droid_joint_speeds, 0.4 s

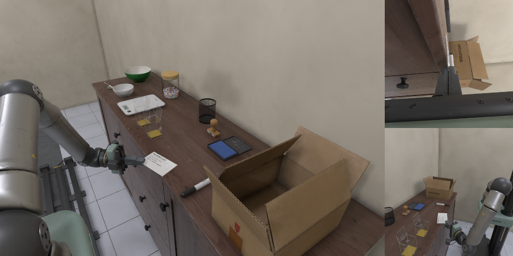R joints -83 69 -15 93 -58 88 67, 370 346 802, 75 -66 0, 0 0 100, 0. Torso joints 467. Camera 176 -334 1363, 45 73 -52, 85 -53 -1

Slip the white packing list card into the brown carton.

[0.00, -0.24, -0.04, 0.18, -0.03, -0.03, -0.05, 1.00, 0.000]
